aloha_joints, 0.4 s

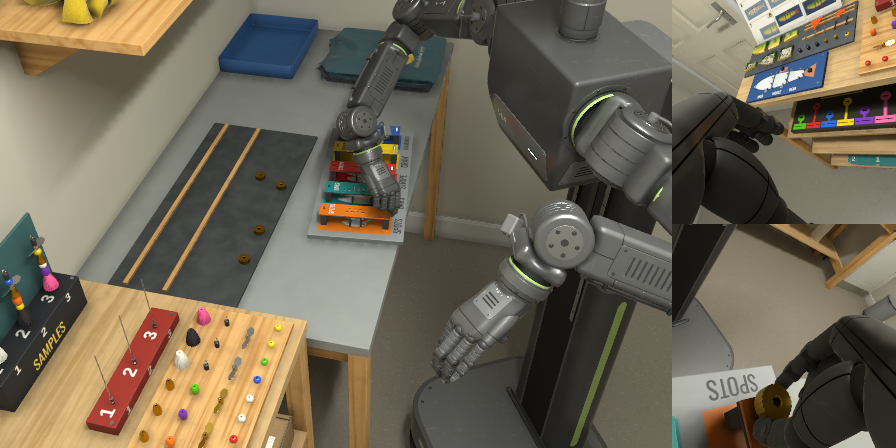R joints 15 71 -57 114 95 -54 -87, 272 -245 886, 1 0 -100, -33 95 -1, 14, tips 13 21 105, 13 58 105, 5 37 62, -8 34 55, -18 33 50. L joints 117 104 -102 136 -109 77 -137, 381 389 1194, 0 0 -100, -99 -17 0, 81, tips 13 10 103, 18 -89 104, 3 -90 105, -11 -90 102, -24 -88 86. Torso joints 861. Base. Camera 698 927 1963, -19 -72 -67, -96 27 -2
[2.040, 1.815, -1.775, 2.372, -1.903, 1.347, -2.395, 1.00, 0.013, 0.010, 0.103, 0.018, -0.089, 0.104, 0.003, -0.090, 0.105, -0.011, -0.090, 0.102, -0.024, -0.088, 0.086, 0.263, 1.248, -0.992, 1.991, 1.659, -0.937, -1.518, 0.17, 0.013, 0.021, 0.105, 0.013, 0.058, 0.105, 0.005, 0.037, 0.062, -0.008, 0.034, 0.055, -0.018, 0.033, 0.050, 0.861, 0.000, 0.000, 0.000]

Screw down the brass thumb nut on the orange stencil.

[2.040, 1.818, -1.774, 2.375, -1.902, 1.348, -2.396, 1.00, 0.013, 0.010, 0.103, 0.018, -0.089, 0.104, 0.003, -0.090, 0.105, -0.011, -0.090, 0.102, -0.024, -0.088, 0.086, 0.227, 1.267, -0.973, 2.006, 1.663, -0.872, -1.453, 0.00, 0.014, 0.034, 0.101, 0.014, 0.046, 0.102, 0.005, 0.037, 0.059, -0.008, 0.034, 0.053, -0.018, 0.033, 0.048, 0.861, 0.000, 0.000, 0.000]
